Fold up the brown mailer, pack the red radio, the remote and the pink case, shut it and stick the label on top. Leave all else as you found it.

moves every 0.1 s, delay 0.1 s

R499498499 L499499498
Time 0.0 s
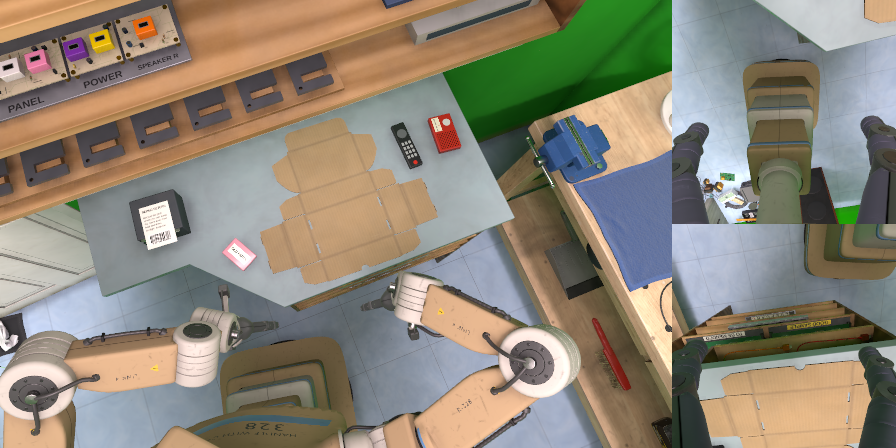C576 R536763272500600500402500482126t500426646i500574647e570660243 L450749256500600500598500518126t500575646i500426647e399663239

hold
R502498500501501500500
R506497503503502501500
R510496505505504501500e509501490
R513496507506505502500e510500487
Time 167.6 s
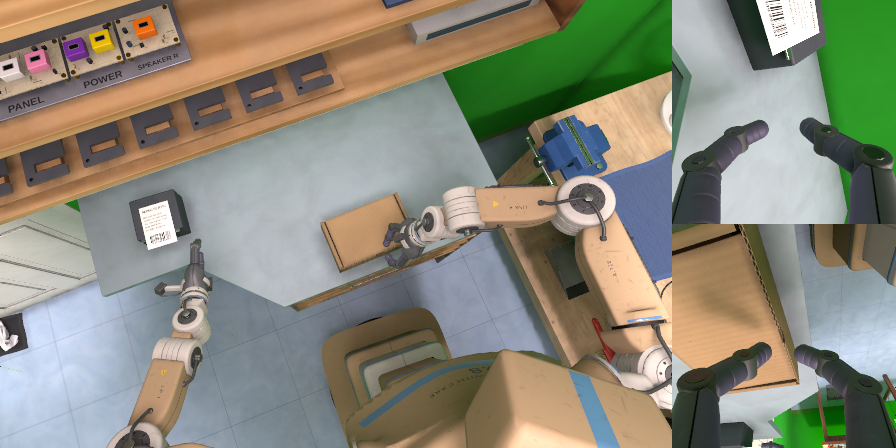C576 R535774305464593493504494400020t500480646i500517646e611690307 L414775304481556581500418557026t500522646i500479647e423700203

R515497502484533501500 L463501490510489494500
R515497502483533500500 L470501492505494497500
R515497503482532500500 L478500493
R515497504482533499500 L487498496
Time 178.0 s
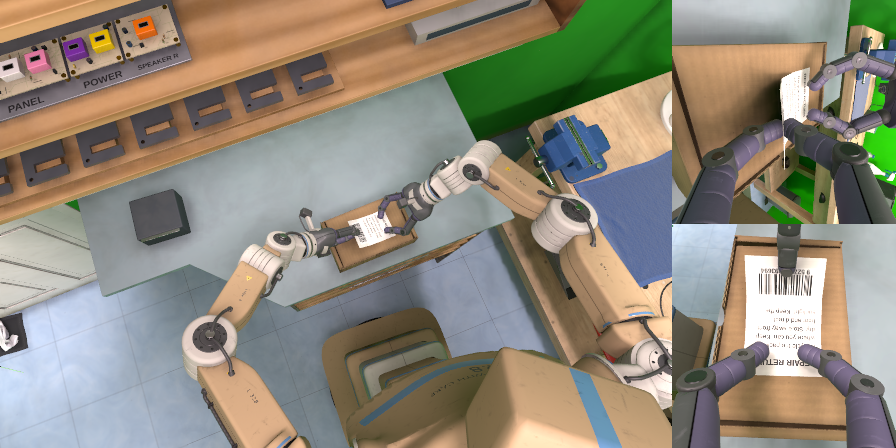C576 R534779324441577475461500592024t500479646i500519646e612708304 L513776316573561530557421524000t500505646i500494646e447702246

R501508497 Lt500489495i500512494
R502505497 Lt500496498i500504498
Rt500501499 L500499500t500501500i500499500
Ri500502501 Lt500504500i500497500
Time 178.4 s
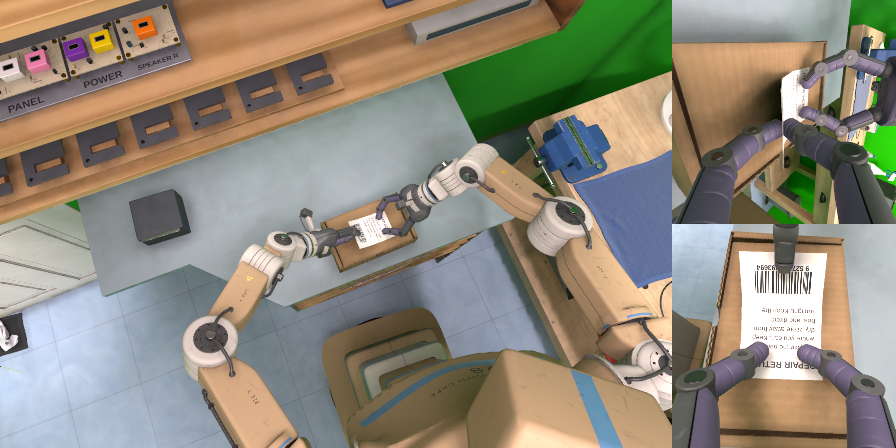C576 R533781324440576475461499592024t500479646i500519646e609709303 L513776315573562530557421524000t500506646i500493646e447701247

Lt500505500i500495500
Ri500502502 Lt500510499i500490500
Rt500503499i500498500 Li500489500
Rt500508498i500491498 Lt500505500i500490500
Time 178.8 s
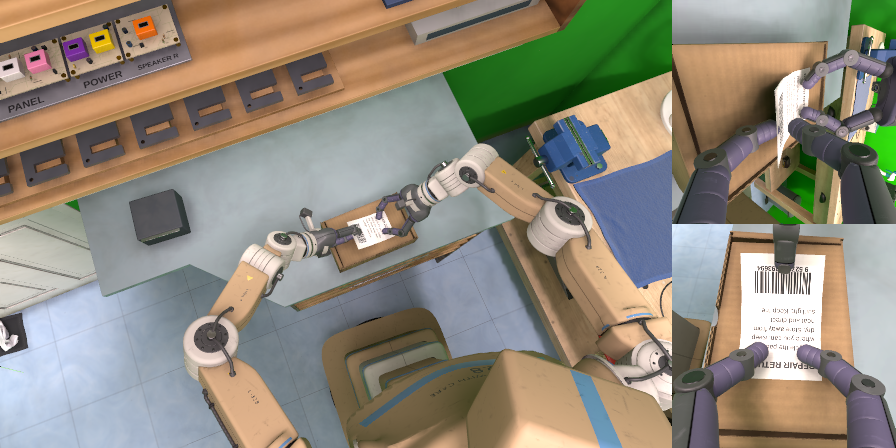C576 R533781324440576476461499592024t500479646i500519645e609709303 L513776316573561530557421524011t500514646i500487646e447702247

Rt500512496i500485495
L498497498
Rt500505499i500494499 L496495497i500499500
Rt500491504i500514505 L494496496i500501500
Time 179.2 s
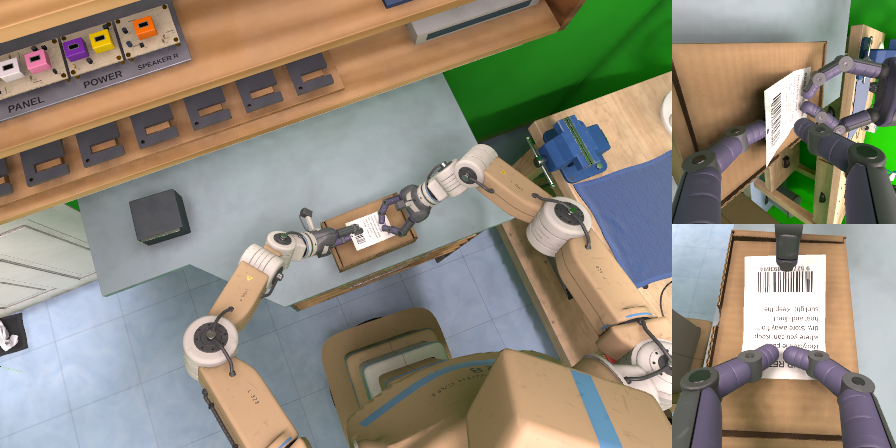C576 R533782324440576475461500592000t500489642i500506641e609709303 L513776316573561530557421524021t500517646i500479647e447702247

Rt500487505i500519507 L491498495
Rt500486505i500519506 L488498494i500502500
Rt500487504i500516504 L486497493i500503499
Rt500490502i500516503
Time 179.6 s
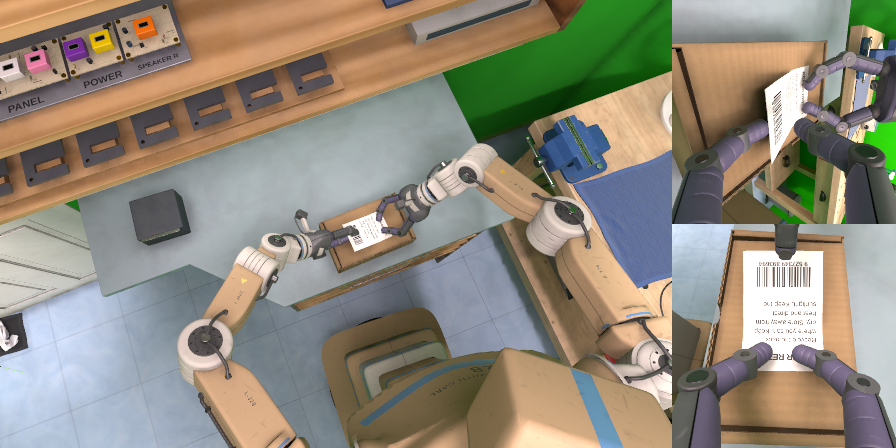C576 R532781324440576475461499592019t500480646i500516645e609709303 L510775314573561530556421523020t500517646i500480648e445701245

Rt500493501i500513503 Li500503498
Rt500497501 L498498499
Rt500498501
Rt500499500 Li500502500
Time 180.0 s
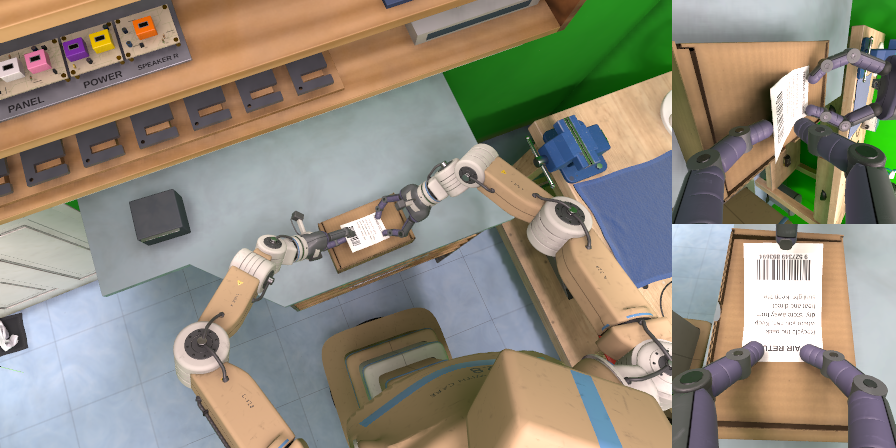C576 R533781324440576475461499592030t500475647i500521646e609709303 L508775313573561530557421524017t500517646i500483646e444700244

Rt500501500
R501502497i500509503 L497497497t500513500i500488501
R497495496t500502500i500508503 L489493494t500524500i500475500
R490492493500499499500t500503499 L480489490t500524500i500475500
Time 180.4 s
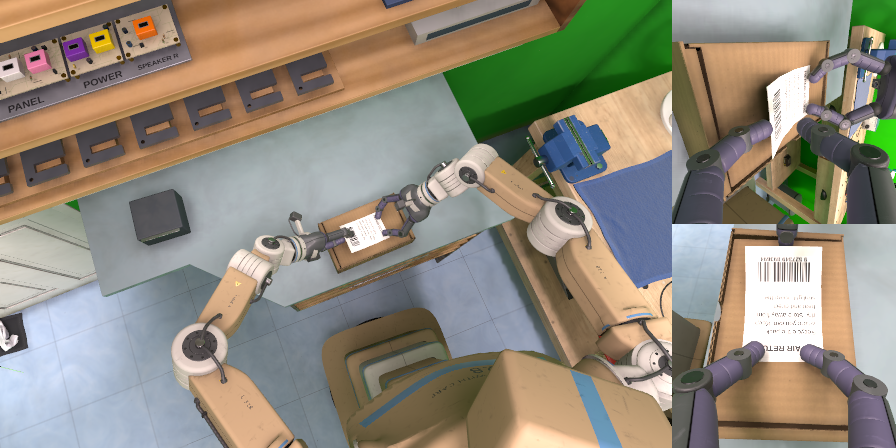C576 R533781324440576475461499592030t500475647i500522646e609709303 L507774313573562530557421524028t500523647i500479647e443700244

R482492489t500503499i500503501 L472487487
R484499490i500494499 L470485484
R492507493t500502500i500492498 L469483484
R498509496t500501500 L470482486
